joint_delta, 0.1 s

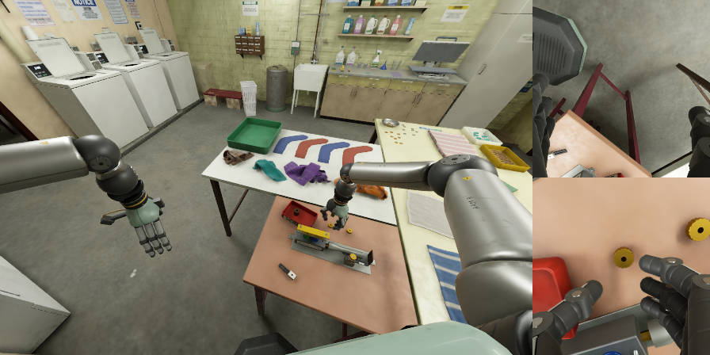R joints 85 44 -125 72 -53 8 -102, 558 -398 921, -1 0 -100, -73 -69 1, 36, tips 0 -27 145, 23 25 146, 0 26 147, -23 26 147. L joints 112 50 -119 111 -73 8 -17, 497 283 1133, 1 0 -100, 97 26 1, 126, tips 0 76 145, 23 -74 147, 0 -74 147, -23 -74 147. Torso joints 925. Base. Camera 138 -14 1657, 72 -12 -69, -16 -99 0

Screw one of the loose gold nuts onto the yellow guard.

R479485481456538518414501t500500500i500499500m500500500r500500500 L500501500501500500500500 B500500500
